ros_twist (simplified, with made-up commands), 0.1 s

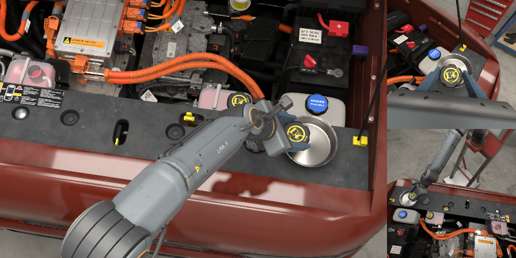R 876 138 97, 63 -19 -75, -29 -96 0, 72. Camera 405 -63 1201, 22 31 -93, 81 -59 -1

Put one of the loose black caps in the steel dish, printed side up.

twist: {linear: {x: 0.080, y: -0.080, z: -0.031}, angular: {x: 0.00, y: 0.00, z: -0.03}}
gripper: {position: 0.062}
